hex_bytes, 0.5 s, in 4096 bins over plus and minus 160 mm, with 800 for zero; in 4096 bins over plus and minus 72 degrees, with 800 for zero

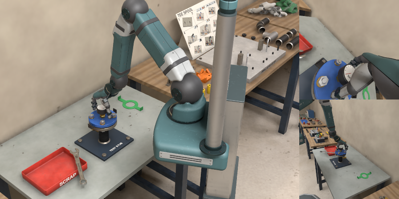R -211 1164 1665, 5 100 4, -76 1 65, 88, tips 25 -7 124, 21 97 126, 4 97 125. Base. Camera 1333, 0 55 83, 100 0 0

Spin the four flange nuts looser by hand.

68B8188278087C27FE2357C68188058008008008008008007FE8007FC
